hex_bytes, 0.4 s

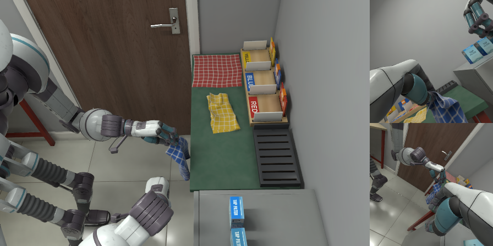R -153 935 414, 1 100 0, 4 0 100, 36, tips 21 30 153, 30 86 154, 6 86 155. L -123 995 699, 74 66 -9, -66 75 8, 0, tips 17 -45 154, 26 -61 154, 6 -60 154. Base. Camera 1125, -6 78 62, 100 8 0

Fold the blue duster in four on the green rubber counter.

800800800800800800B238008008008008008008008008007FA8A28FF7C580C814FFF800800800800800800800800800800800800
